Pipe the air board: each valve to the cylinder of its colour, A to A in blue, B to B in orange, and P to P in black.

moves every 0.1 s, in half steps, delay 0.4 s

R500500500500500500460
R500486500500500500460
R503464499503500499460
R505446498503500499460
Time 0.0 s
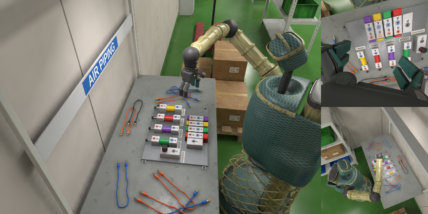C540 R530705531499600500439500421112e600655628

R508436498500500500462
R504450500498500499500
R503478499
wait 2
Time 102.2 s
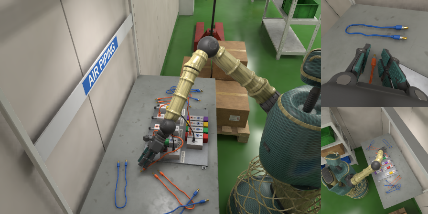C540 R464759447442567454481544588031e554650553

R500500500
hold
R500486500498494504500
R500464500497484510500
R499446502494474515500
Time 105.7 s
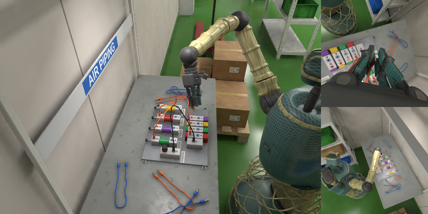C540 R535691487511590459432477431013e606634603

R498610533537486533500e481496481
R497608523532488528500e481482467
R493602517526490523500e471482460
R492586511518494517500e469488465
R492566507510496510500e471498473
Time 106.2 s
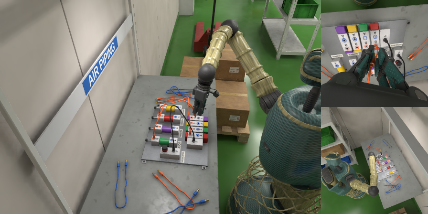C540 R540722502481598499453490412013e596649612

R496540503
R500516500
R500502500
hold
hold
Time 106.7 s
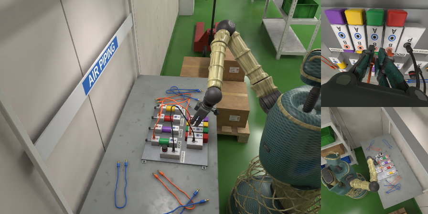C540 R538744506465592515459500409013e590647605

hold
R504500497504500505500
R505502496505500507500
R505506496503500506500
R503512499
R500514500
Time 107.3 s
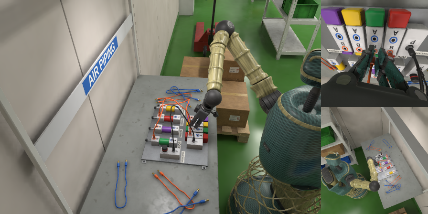C540 R538746506465592515460500409013e589647604

R501514498
R501516498499500497500
R501520498
R498528499497500494500
R497536501e480524508
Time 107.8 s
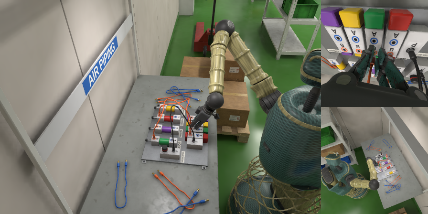C540 R538748506461590518459500409013e587645601

R497538501496498491500
R496542503494498486500
R495538504
R496530503497500489500
R499518502498500495500
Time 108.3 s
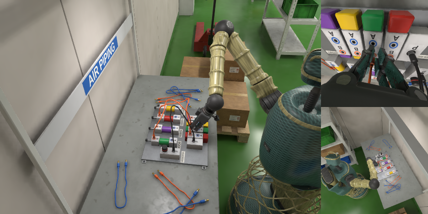C540 R539751505460590518459500409013e586645599

R500506500501500498500
R500500500502500501500
R500496500502500501500
R500494500
hold
